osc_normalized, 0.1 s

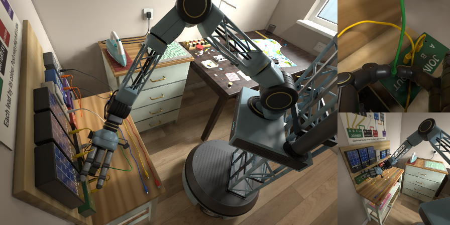R 646 564 857, -4 86 -51, -54 41 74, 5, tips 0 -15 156, 30 105 172, 0 13 159, -30 104 172. Base. Camera 335 703 1519, 18 -64 -75, -92 -38 10

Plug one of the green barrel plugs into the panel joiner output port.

[-0.006, -0.011, 0.004, 0.000, 0.000, 0.000, 1.00, 0.000, 0.000, 0.000, 0.000, 0.000, 0.000, 0.000, 0.000, 0.000, 0.000, 0.000, 0.000, 0.000, 0.000, 0.000]
